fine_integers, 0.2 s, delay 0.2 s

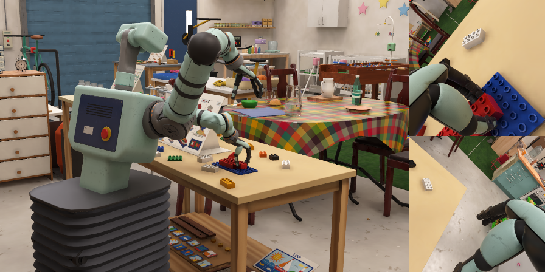R 372 -312 341, 0 0 -100, 91 -42 0, 81, tips 13 -10 103, 18 89 104, 3 90 105. L 563 -162 32, 0 1 -100, -96 28 0, 26, tips 12 -15 104, 17 -54 105, 4 -54 105. Base. Camera -1006 -1323 563, 74 64 -21, 66 -75 0
37170,-31215,34128,26483,16866,-14,8060,1264,-1038,10329,1779,8901,10427,341,8964,10528,56347,-16198,3161,-18857,25021,50,2617,1224,-1527,10434,1700,-5390,10528,394,-5418,10527,0,0,0

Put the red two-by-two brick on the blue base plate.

37164,-31211,34131,26473,16859,-9,8060,1258,-1031,10331,1785,8895,10429,337,8960,10529,56480,-16029,3088,-19180,24766,-62,1132,1383,-3488,9962,1671,-4117,10117,413,-4638,10226,0,0,0
